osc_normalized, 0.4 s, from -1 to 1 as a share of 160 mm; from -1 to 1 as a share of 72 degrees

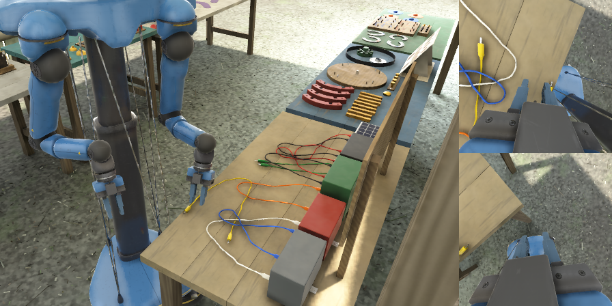R 309 -142 117, 40 0 -91, 0 -100 0, 30. L 347 154 80, 27 -30 -91, -75 -66 0, 30. Base. Camera 1360 -331 1079, -70 43 -57, 50 87 4

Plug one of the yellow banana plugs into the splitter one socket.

[0.000, 0.000, 0.000, 0.000, 0.000, 0.000, 0.36, -0.262, -0.088, -0.028, 0.002, -0.006, -0.125, 0.36, 0.000, 0.000, 0.000]
